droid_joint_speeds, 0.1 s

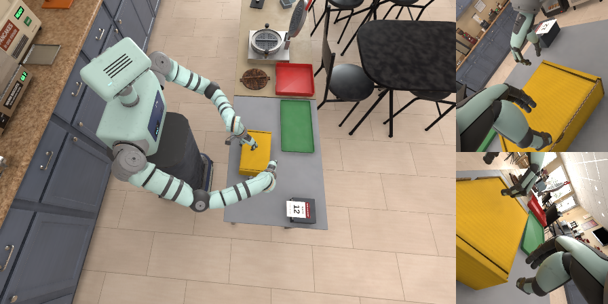R joints 58 29 -39 57 102 -62 -46, 635 -104 114, 23 9 -97, 26 95 15, 26, tips 12 20 105, 17 59 106, 4 59 105. L joints 51 18 -45 96 58 -110 84, 497 5 131, -11 3 -99, -97 20 11, 47, tips 13 -9 105, 18 -68 106, 4 -69 105. Torso joints 265. Base. Camera 469 -450 1171, -6 37 -93, 100 9 -3

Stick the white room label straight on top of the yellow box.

[-0.50, 0.27, 0.40, 0.32, 0.36, 0.29, 0.29, 0.67, 0.000, 0.000, 0.000, 0.000, 0.000, 0.000, 0.000, 0.000, 0.000, -0.08, 0.52, 0.05, 0.22, 0.25, 0.88, -1.47, 0.47, 0.000, 0.000, 0.000, 0.000, 0.010, 0.000, 0.000, -0.014, -0.001, 0.000, 0.000, 0.000, 0.00]
